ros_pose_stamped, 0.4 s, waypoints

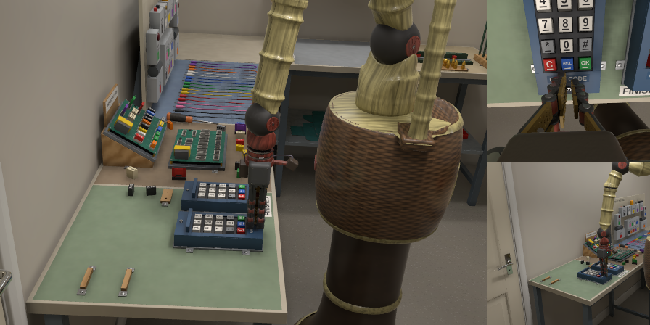R 351 286 59, 0 0 -100, 11 -99 0, 8. Base. Camera 284 1449 797, 8 -89 -44, -99 -11 5
pose: {position: {x: 0.3514, y: 0.2859, z: 0.0586}, orientation: {x: -0.999, y: -0.054, z: -0.001, w: 0.001}}
gripper: {position: 0.0079}
base: {forward: 0.0000, left: 0.0000, turn_left: 0.000}

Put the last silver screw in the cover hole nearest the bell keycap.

pose: {position: {x: 0.3515, y: 0.2863, z: 0.0580}, orientation: {x: -0.999, y: -0.050, z: 0.000, w: -0.004}}
gripper: {position: 0.0229}
base: {forward: 0.0001, left: -0.0008, turn_left: 0.000}
